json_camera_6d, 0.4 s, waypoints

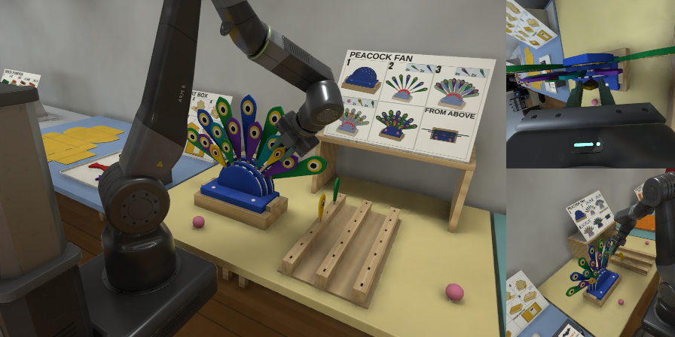R 75 -46 941, -40 46 80, 63 77 -13, 29. Base. Camera 557, 3 -92 -40
{"arm": {"position": [0.075, -0.046, 0.941], "rotation": [0.669, -0.449, 0.593, 0.628, 0.768, -0.127], "gripper": 0.029}, "base": [0.000, 0.000, 0.000]}

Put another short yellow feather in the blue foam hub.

{"arm": {"position": [0.070, -0.041, 0.947], "rotation": [0.661, -0.461, 0.592, 0.633, 0.766, -0.110], "gripper": 0.026}, "base": [0.000, 0.000, 0.000]}
